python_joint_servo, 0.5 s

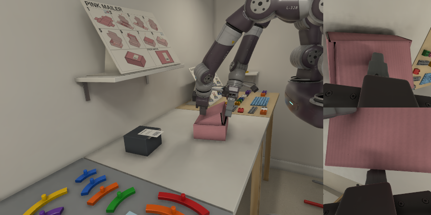R joints -16 2 56 101 77 21 -58, 376 -14 890, 16 42 -89, 6 -91 -41, 0. L joints -9 17 50 77 56 35 -36, 484 15 905, 15 -51 -85, -1 -86 51, 0. Torso joints 691. Base. Camera 300 878 1181, 40 -88 -27, -92 -39 -8
right.servo_j([-0.286, 0.033, 0.970, 1.758, 1.351, 0.374, -1.021])
right.gripper.move(0.000)
left.servo_j([-0.155, 0.302, 0.876, 1.335, 0.982, 0.611, -0.634])
left.gripper.move(0.000)
torso.move(0.691)
base.move(0.000, 0.000, 0.000)

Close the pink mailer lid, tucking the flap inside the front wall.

right.servo_j([-0.212, -0.019, 0.898, 1.861, 1.257, 0.406, -0.991])
left.servo_j([-0.163, 0.291, 0.921, 1.342, 1.028, 0.586, -0.685])
